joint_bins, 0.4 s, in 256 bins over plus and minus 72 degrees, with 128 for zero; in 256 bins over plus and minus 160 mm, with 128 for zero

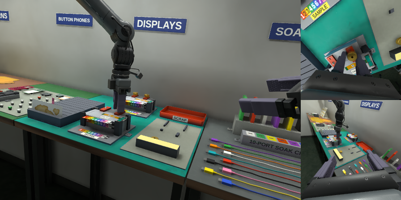R joints -66 48 -25 143 9 7 154, 173 -89 250, 69 68 -26, 72 -58 38, 94. L joints 81 56 -120 101 -54 -12 -90, 399 340 81, 0 0 -100, -68 -73 0, 33. Torso joints 593. Base. Camera -270 28 316, 93 26 -25, 29 -95 10

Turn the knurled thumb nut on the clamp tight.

127 129 129 129 128 128 128 255 130 121 127 127 128 129 135 89 127 128 128 128
